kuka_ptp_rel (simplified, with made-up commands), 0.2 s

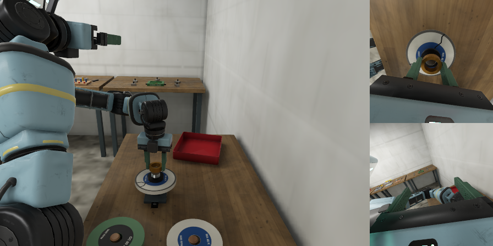R joints 89 21 -31 129 -106 64 35, 318 27 554, 27 96 -7, 96 -27 -8, 110. L joints 80 31 -69 101 -106 103 144, 452 137 124, 1 0 -100, 98 -19 1, 46. Torso joints 505. Camera 499 -568 572, 7 93 -37, 100 -6 3

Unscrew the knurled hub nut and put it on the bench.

L: PTP_REL {A1 1.22, A2 1.20, A3 0.07, A4 -1.63, A5 0.94, A6 -0.30, A7 -9.90}
L: GRIP(35.1)
